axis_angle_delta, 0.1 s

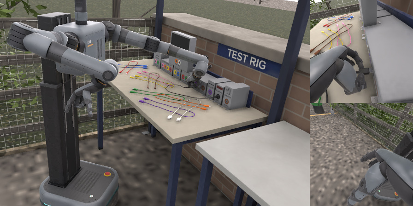R 279 -438 1021, 4 -46 -89, -97 19 -14, 71, tips 17 -13 122, 29 105 124, 6 44 75, -13 40 67. L 639 463 876, 26 33 -91, 86 -50 6, 3, tips 17 -32 107, 25 -58 109, 6 -45 63, -14 -43 56. Base. Camera 854 -1386 1568, -24 88 -41, 96 29 7

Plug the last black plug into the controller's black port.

right position: 0.0 0.0 0.0; gripper: 7.1; thumb: 0.0 0.0 0.0; index: 0.0 0.0 0.0; middle: 0.0 0.0 0.0; ring: 0.0 0.0 0.0
left position: 0.3 -0.1 0.4; rotation: 0.02 -0.48 -0.88 0.1; gripper: 0.0; thumb: 0.2 -1.2 -0.5; index: -0.1 1.3 -0.7; middle: 0.0 0.0 0.0; ring: 0.0 0.0 0.0
base: 0.0 0.0 0.0
